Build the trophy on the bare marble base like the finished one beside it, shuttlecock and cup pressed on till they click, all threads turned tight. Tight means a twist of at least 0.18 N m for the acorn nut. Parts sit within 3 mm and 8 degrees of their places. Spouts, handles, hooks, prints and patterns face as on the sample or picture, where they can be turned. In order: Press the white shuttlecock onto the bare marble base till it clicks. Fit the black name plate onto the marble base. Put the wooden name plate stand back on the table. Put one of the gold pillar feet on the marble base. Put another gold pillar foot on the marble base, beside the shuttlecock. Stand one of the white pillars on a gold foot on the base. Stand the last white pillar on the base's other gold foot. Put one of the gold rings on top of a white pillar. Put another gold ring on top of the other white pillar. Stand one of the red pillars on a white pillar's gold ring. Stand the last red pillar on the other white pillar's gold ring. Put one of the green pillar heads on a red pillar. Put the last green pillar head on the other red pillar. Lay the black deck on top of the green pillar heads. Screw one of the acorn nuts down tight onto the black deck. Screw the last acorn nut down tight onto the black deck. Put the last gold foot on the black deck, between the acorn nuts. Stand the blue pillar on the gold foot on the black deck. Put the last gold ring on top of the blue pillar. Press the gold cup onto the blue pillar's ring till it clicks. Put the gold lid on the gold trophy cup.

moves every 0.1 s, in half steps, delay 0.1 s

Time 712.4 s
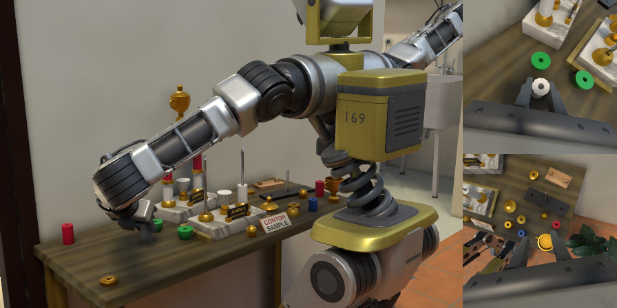C514 R573583632460591514533500594040e651494601 L444625563524571567594500467027e453561462

L503464501e490476492
L509440504
L520424506
L530414510
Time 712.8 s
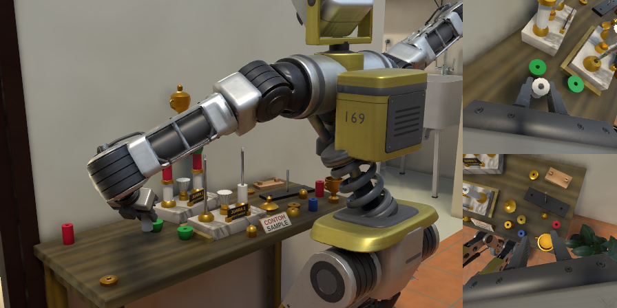C514 R573583632460591514533500594040e651494601 L446615563523571567594500467026e451557461

L539410514
L547410516
L550412517
L551414518
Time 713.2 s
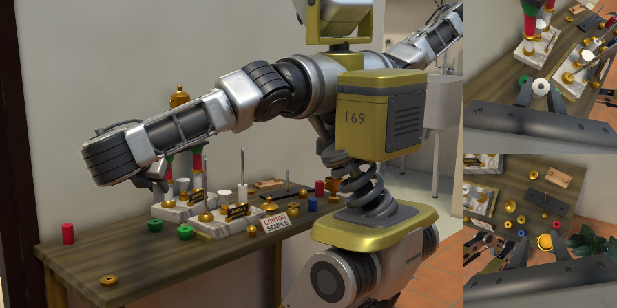C514 R573583632460591514533500594040e651494601 L455596566523571567594500467026e449550458

L554416519
L559418520
L562422521
L565428522
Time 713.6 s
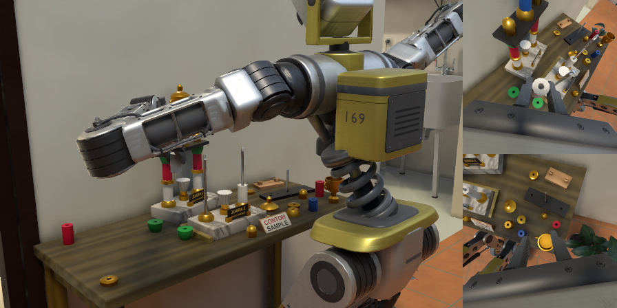C514 R573583632460591514533500594040e651494601 L466578570523571567594500467026e447547461

L565438522
L559458520
L550480517e492504540
L534500510
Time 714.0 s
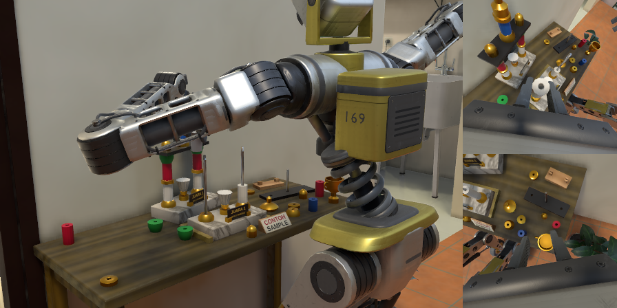C514 R573583632460591514533500594040e651494601 L480567575523571567594500467026e445548471

L518512506
L508512502
L503506501
hold
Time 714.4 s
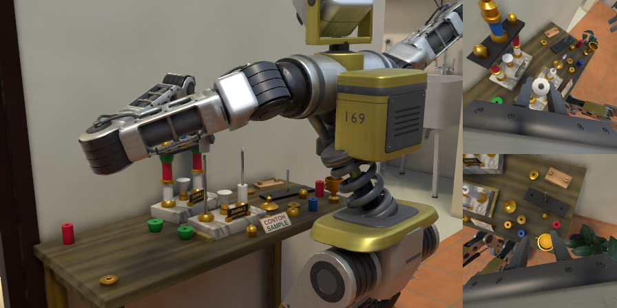C514 R573583632460591514533500594040e651494601 L483569576524571567594500467026e444549475

hold
L498506501
L497512499
L497514499
L498514501
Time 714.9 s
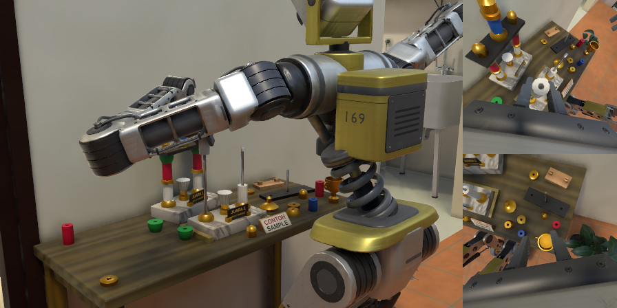C514 R573583632460591514533500594040e651494601 L483570576524571567594500467026e445550474

L500522500
L500534500
L500552500
L500570500
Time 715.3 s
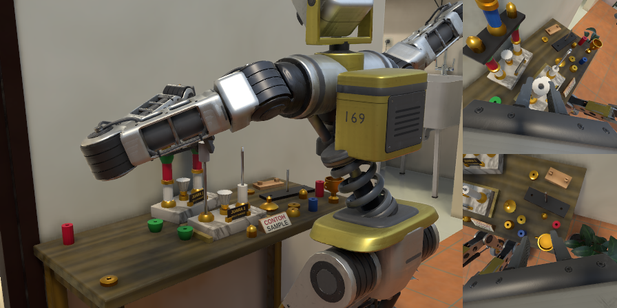C514 R573583632460591514533500594040e651494601 L483576576524571567594500467027e445552473

L500584500
L500596500
L500598500
L500590500
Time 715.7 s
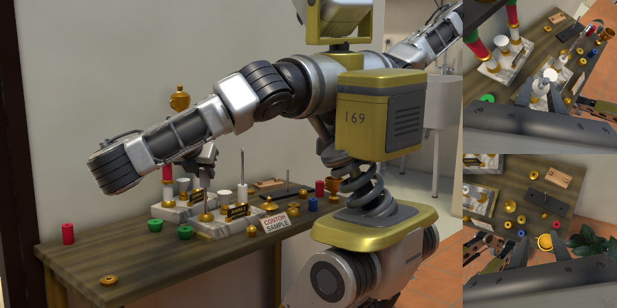C514 R573583632460591514533500594040e651494601 L483595576524571567594500467026e449558470

L499568498
L499548498
L500532500
L500522500
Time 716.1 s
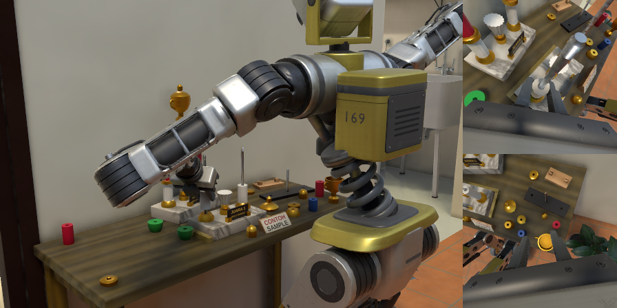C514 R573583632460591514533500594040e651494601 L483609576524571567594500467026e452563469

L500514500
L500510500501500502513
hold
hold
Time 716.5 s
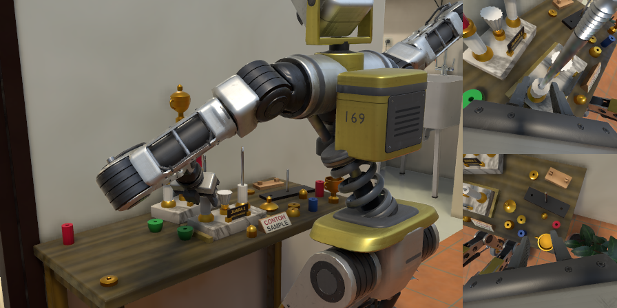C514 R573583632460591514533500594040e651494601 L483612576523571567594501467039e452564469

hold
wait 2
R491508508501498502500 L499484494
R481520514501494502500 L496464486
R466544506500488504500 L490448476497498499500
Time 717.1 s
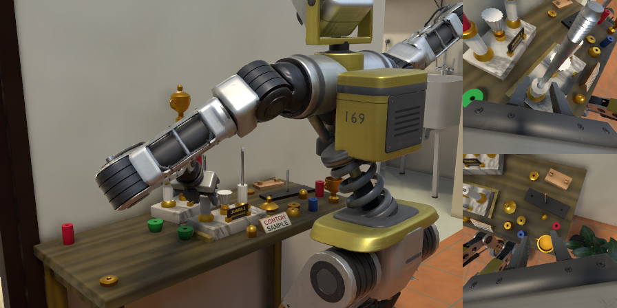C514 R572584633459590514532500595040e651495602 L483609575523571567594501467039e452564469

R455564492502482508512 L485440464496498500500
R449578477505480511500 L477440446494496501500
R445586468504478514500 L468446428490494503500
R441588461502478515500 L455460418486490504500
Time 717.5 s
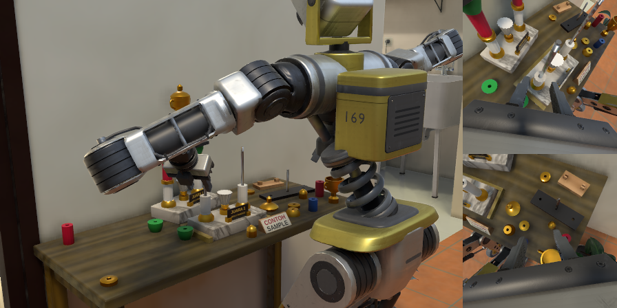C514 R563596631454588510521500598052e650512611 L479598567521573565595500469039e450554462

R442584458501480513500 L441474414484486505500
R445580459503480512500 L428478420483480503500
R449572463503482512500 L419476428485474502500
R466558474501486509500 L414474435485470502500
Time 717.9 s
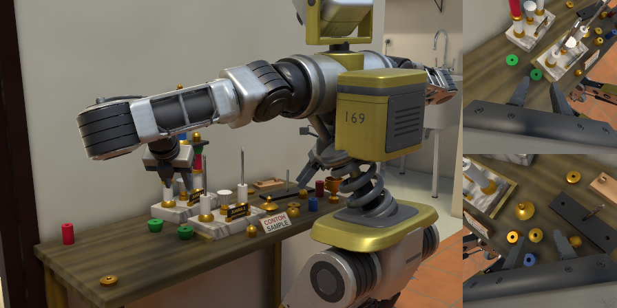C514 R550616622443582502504500600052e648540614 L465591548511581558598500481039e452536447

R480542486499492505500 L418474438484466500500
R491522494 L430478435484464500500
L445482428484466500500
L464484426486470499500e540448466
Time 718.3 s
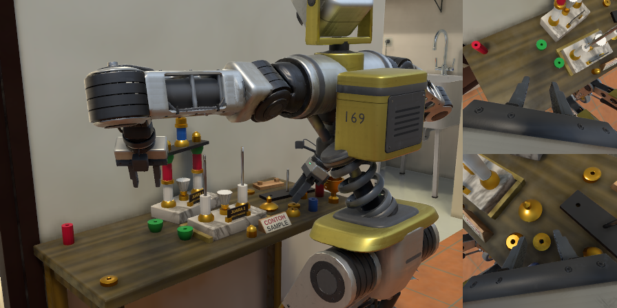C514 R546624619440580499499500600052e645551613 L449585534497587549600500506039e458522438

L482486429489474497500
L500492442492484498500
L510496459496492500500
L510498478
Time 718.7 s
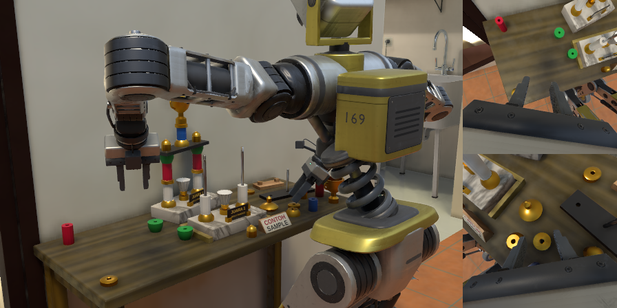C514 R546624619440580499499500600052e645551613 L446583520490590542598500522039e467511431

L505498492500498500500
hold
hold
R501510502
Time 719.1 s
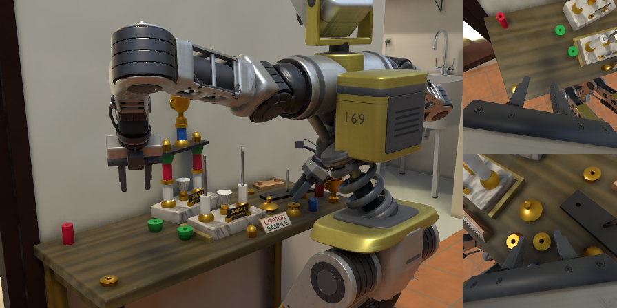C514 R546624619440580499499500600052e645551613 L447583518490590542597500523039e470508430

R501518502
R500522500
R500522500
R500518500
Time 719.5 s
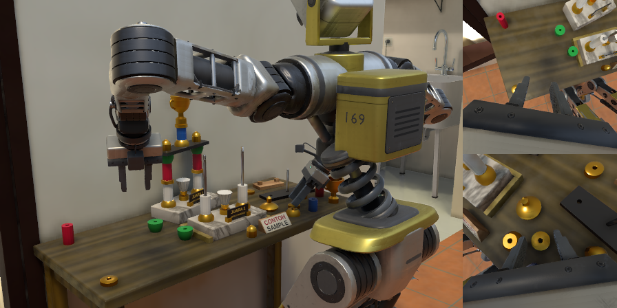C514 R546627619440580499499500600052e644553612 L447583518490590541597500523039e470508430

R500512500
hold
hold
R499500498500500500460
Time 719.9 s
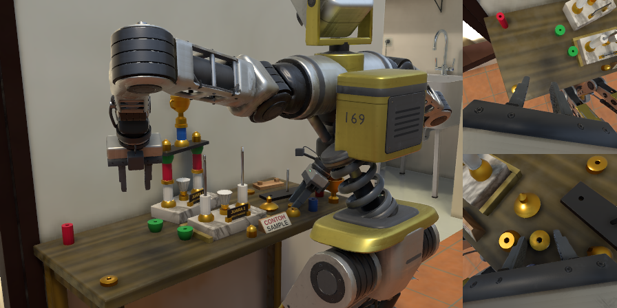C514 R546629619440580499499500600052e644555612 L447583518490590541597500523039e470508430

R500500500500500500460
R500500500500500500460
hold
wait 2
R500500500500500500465
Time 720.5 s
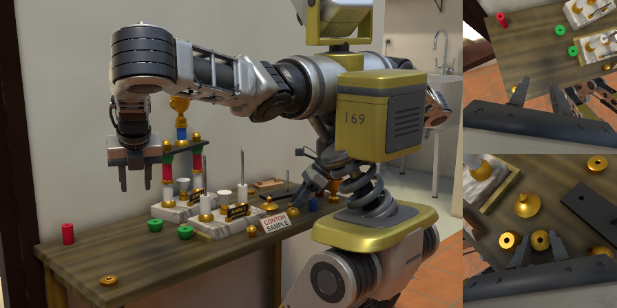C514 R546630619440580499499500600035e644555612 L447583518490590541597500523039e470508430

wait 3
R497482499
R493462500
R482440497
R470424493
